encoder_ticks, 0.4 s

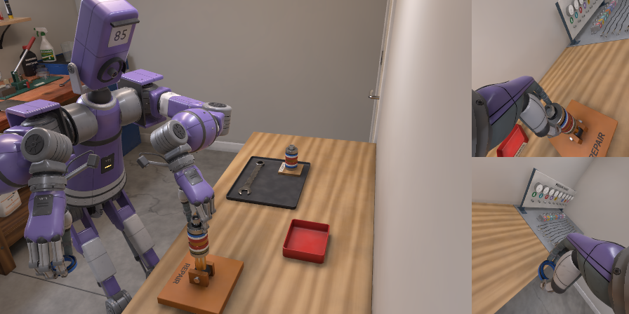R joints 119 71 -74 107 -120 100 -107, 508 -398 276, 0 -1 -100, 71 -70 1, 42, tips 15 19 124, 21 75 125, 4 76 125, -12 71 122. L joints 111 7 -77 86 50 -86 65, 566 -97 208, 2 0 -100, -98 18 -2, 30, tips 15 -15 124, 15 -77 126, 6 -43 74, -10 -40 66. Torso joints 443. Base. Camera 1135 -622 775, -57 69 -45, 78 62 -4
3402,2852,1203,3268,678,3190,826,42,15,19,124,21,75,125,4,76,125,-12,71,122,3306,2133,1175,3026,2620,1064,2783,30,15,-15,124,15,-77,126,6,-43,74,-10,-40,66,443,0,0,2048

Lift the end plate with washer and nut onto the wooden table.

3403,2852,1203,3268,678,3190,826,27,16,36,121,20,65,123,4,70,124,-12,71,122,3312,2132,1181,3025,2626,1058,2779,13,16,-32,122,16,-62,123,6,-44,69,-10,-40,61,443,0,0,2048
